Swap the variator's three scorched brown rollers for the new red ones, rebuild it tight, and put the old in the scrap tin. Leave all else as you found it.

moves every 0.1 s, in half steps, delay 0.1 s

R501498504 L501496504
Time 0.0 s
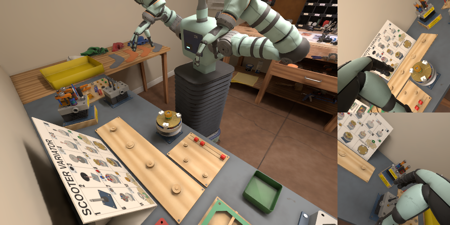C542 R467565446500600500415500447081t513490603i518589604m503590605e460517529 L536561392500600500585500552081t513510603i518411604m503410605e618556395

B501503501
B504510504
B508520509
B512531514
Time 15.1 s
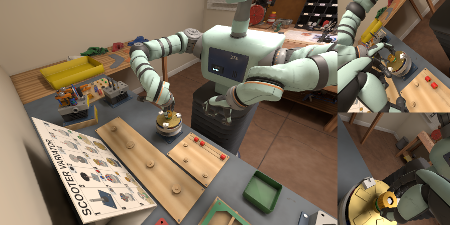C542 R497615378501600500523500597026t512519604i520558605m505557605e468560420 L537592341500600500571500430028t513489590i513433591m505463563e622528324

R502496504500396502500i498490497
R500498504500396500500t501522494
R500498504500396500500
R500496504500396500500e514458500
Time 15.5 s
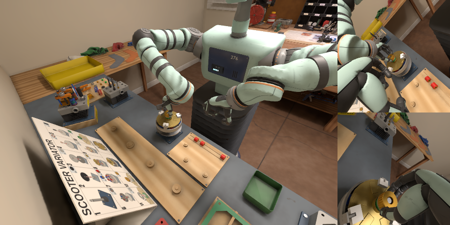C542 R497615378500600500448500585026t512519604i520558605m505557605e475545416 L537592341500600500571500430028t513489590i513433591m505463563e622528324

R500496502500398500500
R500498502498396500500
R500498502498396500500
R500498502500398500500
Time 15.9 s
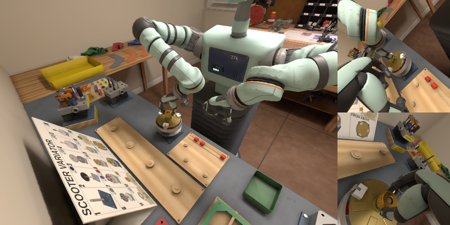C542 R496615378500600500403500524026t512520604i520558605m505558605e475537420 L537592342500600500571500430028t513489590i513433591m505463563e622528324

R500496502500400500500e473484547
R502496502500400500500
R502498502500398500500t503521493
R502498502500398500500
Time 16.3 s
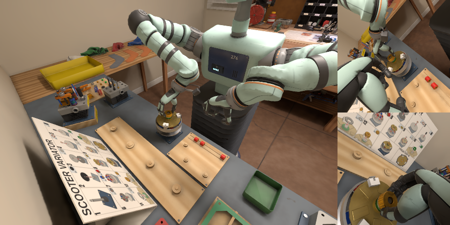C542 R497615377500600500414500449026t511520604i520559605m505558605e468534432 L537592342500600500571500430028t513489590i513433591m505463563e622528324

R502498502500400498500
R502496502500400498500t501511498i499495499m500495498
R502498502500398500500t499500500i500499500m500499500
R502498502498446500500t499499500i500501500m500501500
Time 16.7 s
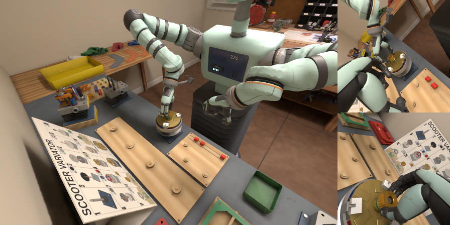C542 R496614378499600500474500403028t512519604i520560605m505559605e460536451 L537592342500600500571500430028t513489590i513433591m505463563e622528324

R502498502500532498500t500499500i500501500m500501500
R502498500500590498500t500498500i500502500m500502500
R502496500500608500500t500497500i500502500m500502500
R502496500500612500500t501495500i500504500m500505500
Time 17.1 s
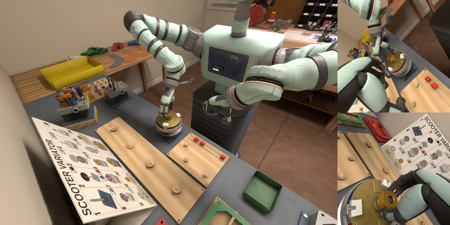C542 R496614378501600500433501426033t511517604i520562605m505561605e464536441 L537592342500600500571500430028t513489590i513433591m505463563e622528324

R502498502500612502500i500502500m501504500
R502498504500612502500t501498500m501502500
R502496502500612502500
R502496502500612502500
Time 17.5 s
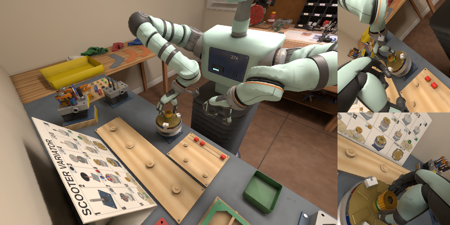C542 R496614378500600500400500500039t512513604i520564605m505565606e473536423 L537592342500600500571500430028t513489590i513433591m505463563e622528324

R502496504500610500500
R502498504500608500500
R500498504500610500500
R500498502500608500500e490554490
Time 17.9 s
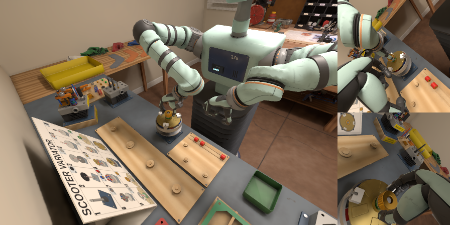C542 R497614378500600499433501575039t512513604i520564605m506565606e476543416 L537592341500600500571500430028t513489590i513433591m505463563e622528324

R500498502500608500500
R500498504500608500500
R500498504500606500500
R500498504500608500500
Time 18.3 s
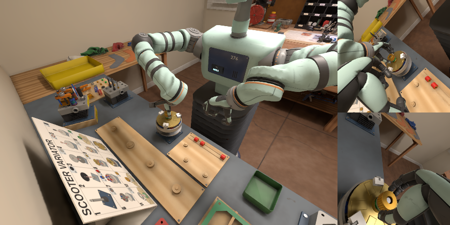C542 R497614377500600500509500600039t512513604i520564605m506565606e470556419 L537592341500600500571500430028t513489590i513433591m505463563e622529324

R500498504500608500500
R500500504500608500500e468598555
R500500504500608500500
R500498504500608500500
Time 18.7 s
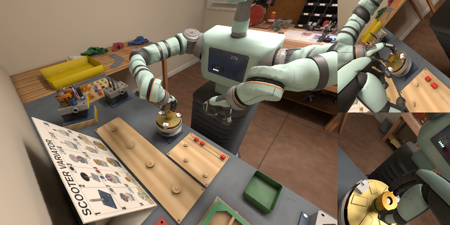C542 R497614378500600500580500561039t512513604i520564605m506565606e463577431 L537592342500600500571500430028t513489590i513433591m505463563e622529324

R500498502500610500500e494600566
R500498502500610500500
R502498502500610500500
R502496502500610500500t500506500i500494500m500494500e522580557
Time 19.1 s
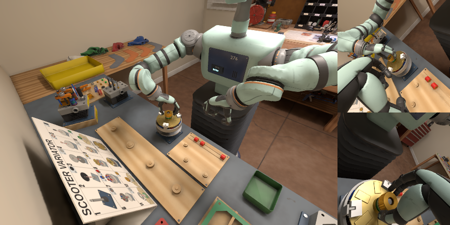C542 R497615378499600500598501482039t512513604i520564605m506565606e463597445 L537592342500600500571500430028t513489590i513433591m505463563e622529324

R502496502500608498500t500511500i500489500m500489500
R500496502500584498500t501506499i499497499m500497499
R502498502500540498500t501512498i499496499m500496498
R502498500500510500500t503519495i498492498m499491496
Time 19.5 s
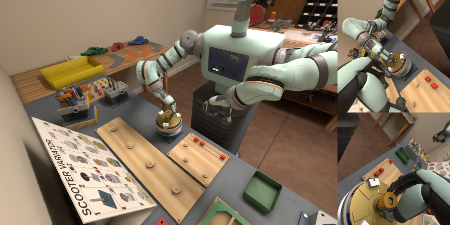C542 R497614378500600500572500430028t512519604i520559605m506561605e467608453 L537592342500600500571500430028t513489590i513433591m505463563e622528324

Rt503520494i499491497m499490496
Rt503522493i499490497m499488496
R502498502500474500500
R502498502500430500500t501521494i499490498
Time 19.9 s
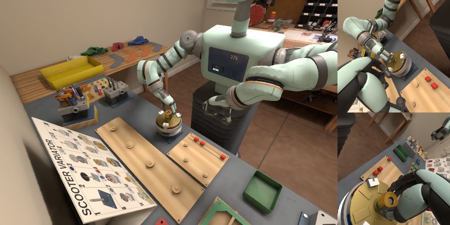C542 R497614378500600500576500435026t513520604i520558605m505559605e466607453 L537592342500600500571500430028t513489590i513433591m505463563e622528324

R502498500502400500500e479438451
R502496500500392500500
R504496502500390500500
R504498502500390500500
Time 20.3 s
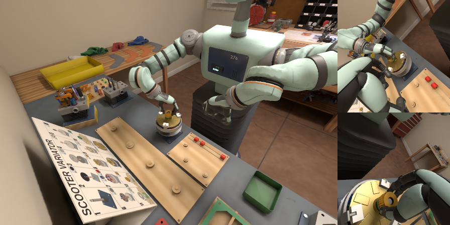C542 R497614378500600500600500509026t514519604i520557605m505558605e462590441 L537592342500600500571500430028t513489590i513433591m505463563e622528324

R504496502500392500500t500522493m500491497
R504496502500390500500e516406428
R504496502500390500500
R504496502500390502500
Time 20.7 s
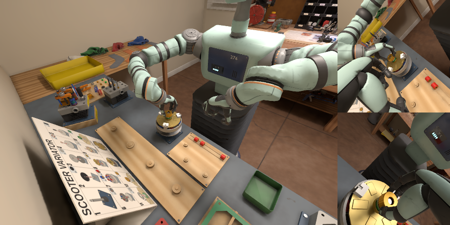C542 R496614378501600500561500579026t514519604i520557605m505558605e464570427 L537592342500600500571500430028t513489590i513433591m505463563e622528324

R504496502500390502500
R504496504500390502500
R504496504500390502500t498522493
R504498504500390502500e533438477
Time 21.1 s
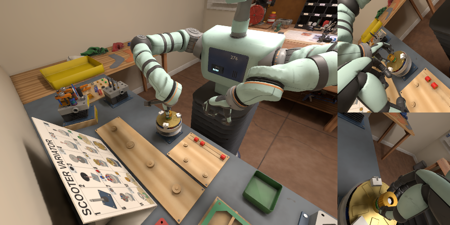C542 R496614377500600500484500599026t514520604i520558605m505559605e472551417 L537592341500600500571500430028t513489590i513433591m505463563e622528324

R502498504500388502500
R502496504500388500500e514454502
R502496506500390500500
R502498506500390500500
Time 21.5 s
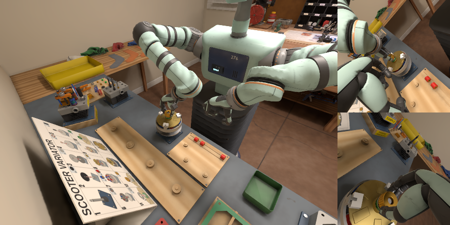C542 R496614377500600500416500554026t514520604i520558605m505559605e476540417 L537592341500600500571500430028t513489590i513433591m505463563e622528324

R502498506500390500500t497521493e483474534
R502498506498390500500
R500498506498390500500
R500498506500390500500
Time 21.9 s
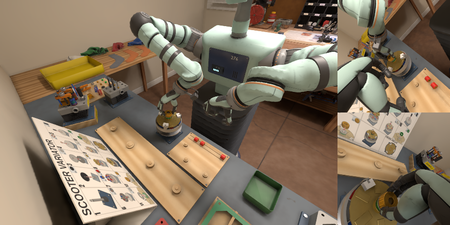C542 R497614377500600500403500475026t512520604i520558605m505559605e471535427 L537592341500600500571500430028t513489590i513433591m505463563e622529324

R500498506500390500500
R500498506500390498500
R500498506500390498500t499511498i499495499m500495499
R500498504498390498500t501500500i500499500m500499500
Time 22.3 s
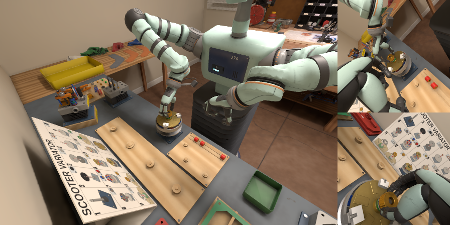C542 R497614377499600501453501412026t512520604i520558605m505559605e462535446 L537592342500600500571500430028t513489590i513433591m505463563e622529324

R500496504t500499500i500501500m500501500
R500498504498526498500t500499500i500502500m500502500
R502498502500588500500t499498500i500502500m500502500
R504498500500608500500t499497500i500502500m500502500
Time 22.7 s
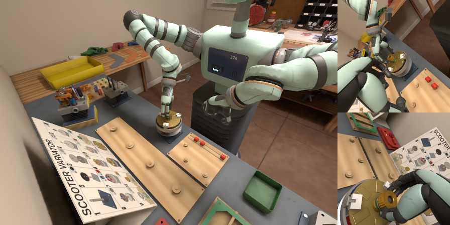C542 R496614378500600501449501414031t512517604i521561606m505562605e462536445 L537592342500600500571500430028t513489590i513433591m505463563e622529324

R504498502498610500500t500496500i499504500m500503500
R502496502498610502500
R502496504500610502500
R502496502500610500500
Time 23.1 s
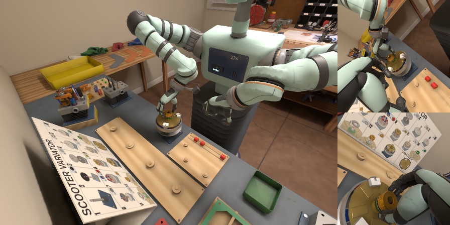C542 R496614378500600500402500479038t512514604i520565606m505564606e471535426 L537592342500600500571500430028t513489590i513433591m505463563e622529324

R502498502500610500500
R502498504500610500500
R502498504500610500500
R500498504500608500500e499546480
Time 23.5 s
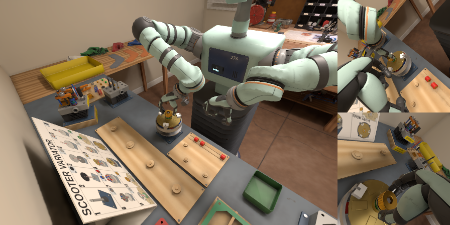C542 R497614378500600500419501559038t512514604i520565606m505565606e476541417 L537592341500600500571500430028t513489590i513433591m505463563e622529324

R500498502500608500500
R500498502500608500500
R500498504500606500500
R500498504500608500500
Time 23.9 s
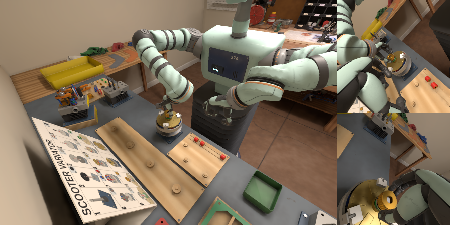C542 R497614378500600500489500599039t512514604i520565606m505565606e472552417 L537592341500600500571500430028t513489590i513433591m505463563e622529324

R500498504500608500500e463584535
R500500504500608500500
R498500504500608500500
R500498504500608500500
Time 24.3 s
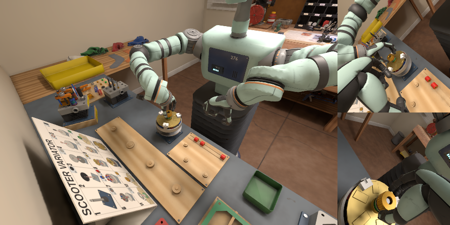C542 R497614377500600500566500576039t512514604i520565606m505565606e464571427 L537592341500600500571500430028t513489590i513433591m505463563e622529324

R500498504500608500500e486602564
R500498502500608500500
R500498502500610500500
R502498502500610500500e514590562
